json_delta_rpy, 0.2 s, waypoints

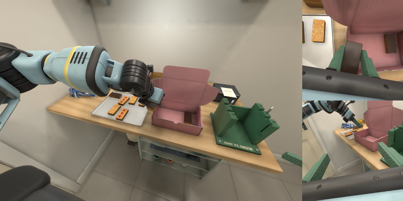R 362 -242 143, 41 91 -7, 91 -41 1, 110. L 568 108 107, 55 -16 -82, -25 -97 2, 36. Base. Head 17 39. Camera 225 25 402, 74 22 -63, 29 -96 0

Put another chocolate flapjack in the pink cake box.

{"right": {"position": {"x": 0.0, "y": -0.3, "z": 0.1}}, "left": {"position": {"x": 22.9, "y": -83.2, "z": -0.9}, "rotation": {"roll": 0.5, "pitch": 0.3, "yaw": 10.1}, "grip": 0.31}, "base": {"forward": -0.3, "left": 0.0, "turn_left": 0.0}}
